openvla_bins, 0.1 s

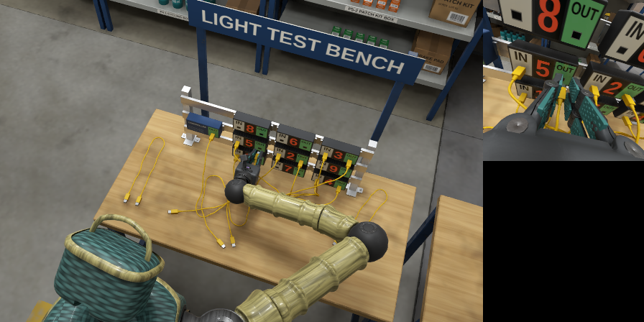R 56 -14 1865, 31 -51 80, 94 32 -16, 15. Base. Camera 2591, 3 -54 -84

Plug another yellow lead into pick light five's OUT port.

128 127 128 128 128 128 13 128 128 128
